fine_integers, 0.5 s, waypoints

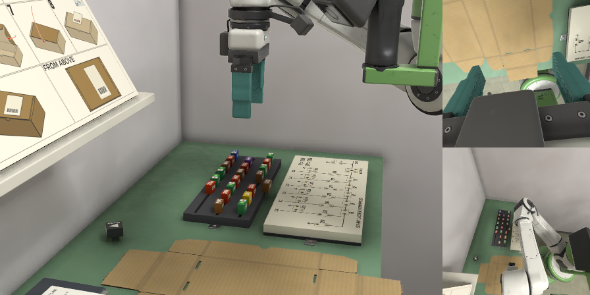R 648 123 302, 0 0 -100, 2 -100 0, 94. Base. Camera 439 1061 530, 25 -92 -30, -96 -26 0
64788,12323,30187,31378,257,57,9400,0,0,0

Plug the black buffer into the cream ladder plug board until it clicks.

77141,4102,16648,31000,6363,2655,4582,0,-3,1
